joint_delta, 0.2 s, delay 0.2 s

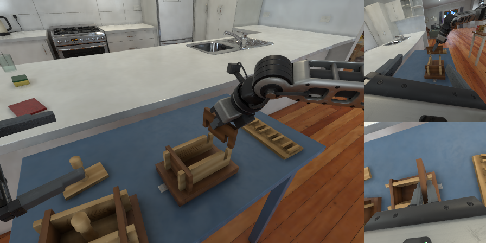R joints 104 69 -102 122 -109 63 46, 477 -250 155, 55 13 -83, 23 -97 0, 11. L joints 11 33 0 137 -93 57 -46, 381 89 255, 42 -90 -7, -85 -37 -38, 110. Torso joints 405. Base. Camera 124 -28 445, 78 -26 -57, -32 -95 0

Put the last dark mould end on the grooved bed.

R463497487500453473525489 B500500500
